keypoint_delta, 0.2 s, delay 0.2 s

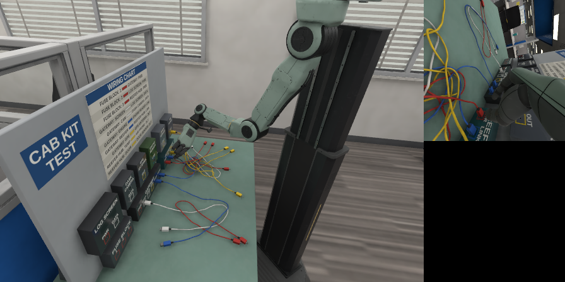R -161 707 997, -60 80 4, -7 0 -100, 15, tips 19 33 149, 20 80 150, 8 52 89, -13 48 79. Base. Camera 816, 2 53 85, 100 -4 0

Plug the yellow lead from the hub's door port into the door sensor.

R537472453510507504508506495t500500500i499500500m500500500r500501499 B500500500
